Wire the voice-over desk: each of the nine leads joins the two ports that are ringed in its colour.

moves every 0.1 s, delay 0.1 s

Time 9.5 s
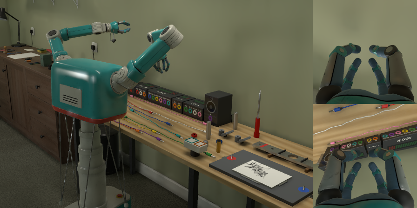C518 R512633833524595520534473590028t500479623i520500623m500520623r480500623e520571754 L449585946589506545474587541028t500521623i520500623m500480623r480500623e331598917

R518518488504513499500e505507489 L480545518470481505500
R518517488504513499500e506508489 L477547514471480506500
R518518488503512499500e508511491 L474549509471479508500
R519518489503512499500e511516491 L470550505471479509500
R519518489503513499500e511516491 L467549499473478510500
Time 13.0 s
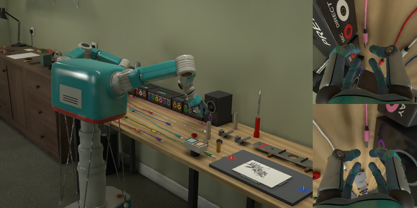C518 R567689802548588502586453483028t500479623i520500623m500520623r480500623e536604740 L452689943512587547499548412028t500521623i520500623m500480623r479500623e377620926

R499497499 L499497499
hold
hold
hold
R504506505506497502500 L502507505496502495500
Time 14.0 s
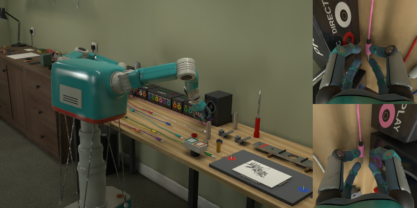C518 R572700809539589525592464485028t500479623i520500623m500520623r480500623e538609739 L455700949532588535500537407028t500521623i520500623m500480623r479500623e370629928

R500511500496500506500 L501511500495500506500e512503498
R499506498491501511500 L498505499490500513500e519499497
R497503497486500517500e505504519 L496503497484500519500e527500494
R495501496482500521500 L494502495481500522500
R493501495485500519500 L494501493484501519500
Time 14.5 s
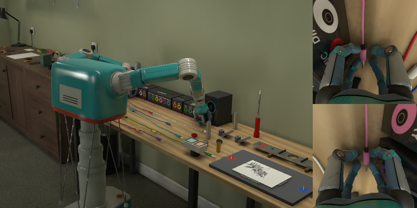C518 R571704808513599504599487490028t500479623i521500623m500521623r480500623e540610748 L454705947506599512493512401028t500521623i521500623m500479623r479500623e382630926

R490501494489500514500 L493502493488501514500
R490499492494500506500 L492497492495500508500
R490494494497500499500 L492494492502499503500
R492484498495500492500 L496484494510499503500
R495476502493501487500 L501475495515499504500
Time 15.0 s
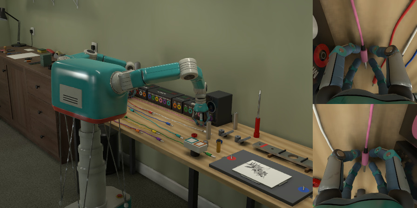C518 R566702805510599493599490491028t500479623i521500623m500521623r480500623e540609751 L451702944494599510492510401028t500521623i521500623m500479623r479500623e386629924

R497475504493501486500 L504474495516500504500
R497478503494501487500 L503478496514500504500
R498486502496500492500 L501487498
L500495499502499501500
hold
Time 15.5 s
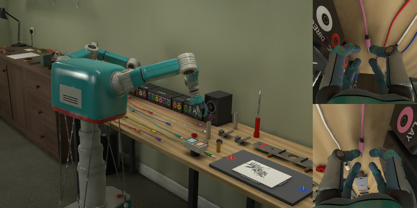C518 R566694806527595484596472492028t500479623i521500623m500521623r480500623e539604754 L452694943488595528492527404028t500521623i521500623m500479623r479500623e389623923

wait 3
R499499499 L500498500
hold
R499499499
hold
hold
R499511500499503505500 L500505499498498501500e505502498
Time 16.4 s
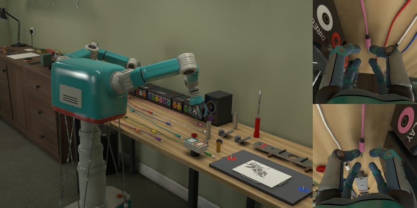C518 R565694806527595484596472492028t500479623i521500623m500521623r480500623e539604754 L452694943488595528492527404028t500521623i521500623m500479623r479500623e389623923

R498523501498506510500 L500512498495495502500
R499526501498505509500e504512517 L501518498493494502500
R499520500t500504500i496500500m500496500r504500500 L501519498493494502500
R499511500500501501500t500505500m500495500 L499516498496496502500
R500505499t500505500i495500500m500495500r505500500 L499512498498499501500t500496500i496500500m500504500r504500500
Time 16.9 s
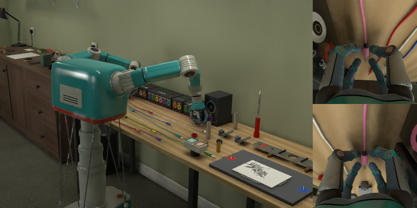C518 R565705806515597480597482487025t500481623i520500623m500520623r481500623e541610760 L452702942483597517500518402028t500521623i521500623m500479623r479500623e394629921

R500503499t500504500i495500500m500494500r505500500 L500507500t500495500i495500500m500505500r505500500
R500503499t500504501m500494500r505500500 L500503500t500495500i495500500m500505500r505500500
R500504498i496500501m500499500r501500500 L500502499t500495500i495500500m500505500r505500500
Rt500498501i496500501 L500503500t500495500i495500500m500505500r505500500
R501504498t500502499i497500498m500492496r506500497 Lt500496500i495500500m500501500r503500500
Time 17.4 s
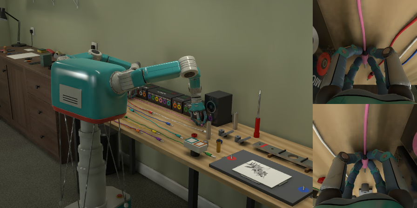C518 R564705807515597481597483486015t500488623i514500623m500517625r484500624e541610761 L452705942483597517500517401016t500514623i514500623m500484624r484500624e394631921

Rt500507496i489500494m500482492r515500493 L499503500t500501500i499500500m500502499r502500499
Rt500513492i483500488m500476486r523500487 Lt500495497i492500495m500511494r511500494
R501504498t500514492i480500487m500475485r524500486 Lt500490494i485500491m500519489r519500489
Ri481500488 L499503500t500486492i479500487m500524486r524500485
Rr523500486 Li481500488
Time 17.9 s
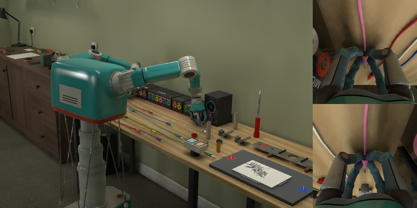C518 R564705807515597481597483486012t500489621i511500621m500514623r486500623e541610761 L452705942483597517500517401012t500511622i511500622m500486623r485500623e394631921

Li481500488
hold
hold
R498493499500496500500 L501492497500504500500
R495483499500490500500 L503481493500510500500
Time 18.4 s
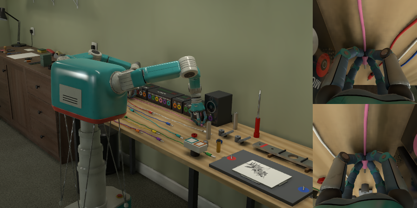C518 R564705807515597481598483488012t500489622i511500621m500514623r486500623e541610760 L452705942482597517498517401011t500511622i511500621m500486623r485500623e394630921

R491475501500483500500t500511494i485500491m500478487r520500488 L507471485500517499500t500490494i484500490m500520488r521500488
R487473501500477500500t500508495i488500493m500481490r517500491 L510470476500522500500t500492496i487500493m500517491r517500491e501479499
R486478501500473500500 L516478469500527500500e506481496
R487486501500472500500 L520486463500530500500e508490495
R487491502500471500500 L521493459500531500500r518500491e513495493
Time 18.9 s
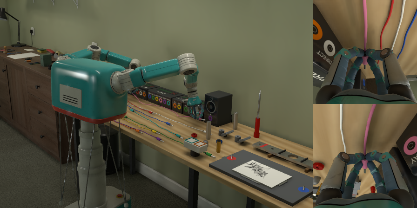C518 R558694808522597489594482530012t500489622i511500621m500514624r486500623e539604752 L460693928492597523456517412012t500511622i511500622m500486623r485500623e395621920

R487494501500471500500 L521497458500530500500
R488497501500471501500 L522499457500530500500
R488498501500471501500 L522500457499531500500
R488499501500471500500e497497490 L522500458499531500500
R488500501501471500500 L522499459500530499500
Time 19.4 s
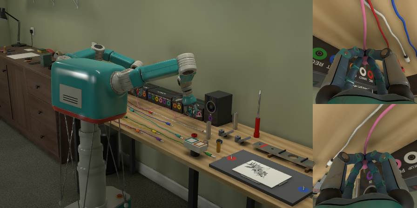C518 R553693809524597500568483572012t500489622i511500621m500514624r486500623e538603746 L472693908504597524418517446012t500511622i511500622m500486623r485500624e404621915

R489500501501471500500 L522499458500530499500e519500486
R490500501500471500500 L522499458500530500500e520500484
R492502503500472500500 L523502461500529500500e520503483
R495505505500474500500 L524504468499527500500
R501508507500482500500 L521508483499518500500
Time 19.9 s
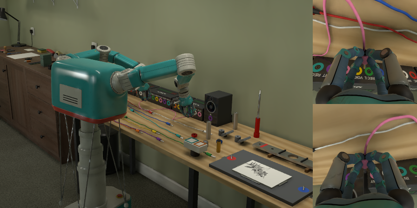C518 R547694811521597514517482597012t500489622i511500621m500514624r486500623e537603742 L486694884518597517402517503012t500511622i511500622m500486623r485500624e415623906

R506509508500491500500 L516510496500509500500
R505505506 L508507502
R501501502500499500500
hold
hold
